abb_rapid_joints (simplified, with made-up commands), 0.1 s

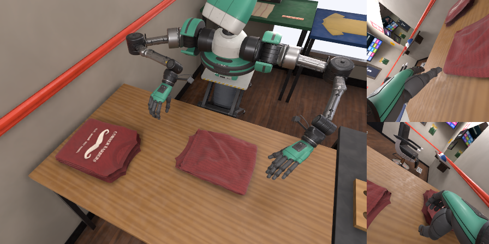R joints 99 58 -85 129 45 -84 83, 515 -156 980, 20 0 -98, 96 -17 20, 51, tips 15 14 124, 21 80 126, 4 79 125, -12 80 122, -27 82 109. L joints 127 85 -123 96 115 -36 -48, 564 412 940, 33 4 -94, -72 65 -22, 45, tips 76 -73 95, 24 -128 112, 4 -139 114, -17 -138 104, -39 -121 88. Torso joints 212. Base. Camera 1147 272 1746, -60 -30 -74, -43 90 -3
T_ROB_R: MoveAbsJ [98.9,57.9,-85.3,128.7,44.7,-84.0,82.6], v10, fine, tool0;
T_ROB_R: g_MoveTo 50.7;
T_ROB_R: Set_thumb [14.8,14.0,124.2];
T_ROB_R: Set_index [20.9,80.0,125.5];
T_ROB_R: Set_middle [3.7,79.4,125.3];
T_ROB_R: Set_ring [-12.2,80.3,121.7];
T_ROB_R: Set_little [-27.3,81.8,109.4];
T_ROB_L: MoveAbsJ [126.7,85.4,-122.6,95.9,114.8,-36.4,-48.3], v10, fine, tool0;
T_ROB_L: g_MoveTo 45.2;
T_ROB_L: Set_thumb [76.4,-73.2,94.6];
T_ROB_L: Set_index [24.2,-127.7,112.4];
T_ROB_L: Set_middle [4.4,-139.1,114.2];
T_ROB_L: Set_ring [-16.5,-138.5,104.3];
T_ROB_L: Set_little [-38.9,-121.1,87.5];
Set_torso [212.0];
Set_base [0.0,0.0,0.0];

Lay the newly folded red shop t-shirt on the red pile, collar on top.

T_ROB_R: g_MoveTo 50.6;
T_ROB_R: Set_thumb [14.8,14.0,124.3];
T_ROB_R: Set_index [20.9,80.1,125.5];
T_ROB_R: Set_middle [3.7,79.5,125.2];
T_ROB_R: Set_ring [-12.2,80.8,121.7];
T_ROB_R: Set_little [-27.2,82.0,109.4];
T_ROB_L: g_MoveTo 96.0;
T_ROB_L: Set_thumb [25.4,6.5,124.8];
T_ROB_L: Set_index [21.1,-107.9,123.3];
T_ROB_L: Set_middle [4.4,-108.2,125.2];
T_ROB_L: Set_ring [-13.0,-112.1,119.7];
T_ROB_L: Set_little [-29.3,-107.1,100.6];
Set_base [-0.2,0.0,0.0];
